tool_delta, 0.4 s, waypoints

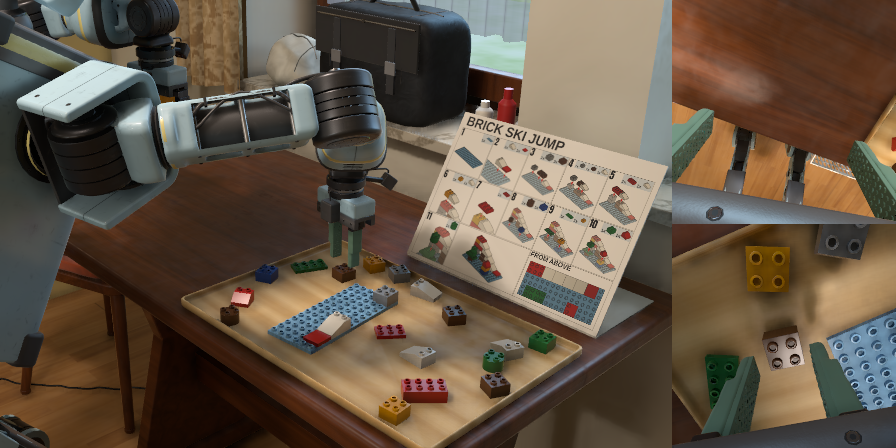R 27 659 1392, 0 100 -1, 60 -1 -80, 42. L -320 466 1524, 0 100 0, 80 0 -60, 110. Base. Camera 711, 1 39 92, 100 -2 0

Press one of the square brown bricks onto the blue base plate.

R499499517500500500500 L500500500 B500500500
